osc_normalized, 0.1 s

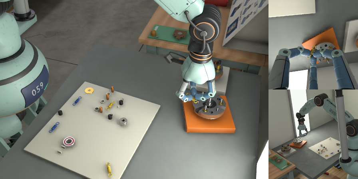R 600 53 105, 2 2 -100, 65 76 3, 6, tips 0 -16 133, 7 4 133, -7 4 133. Base. Camera 639 -614 717, -24 70 -67, 95 32 0

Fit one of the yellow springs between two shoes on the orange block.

[0.049, 0.033, -0.029, 0.000, 0.000, 0.000, 1.00, 0.000, 0.000, 0.000, 0.000, 0.000, 0.000, 0.000, 0.000, 0.000, 0.000, 0.000, 0.000]
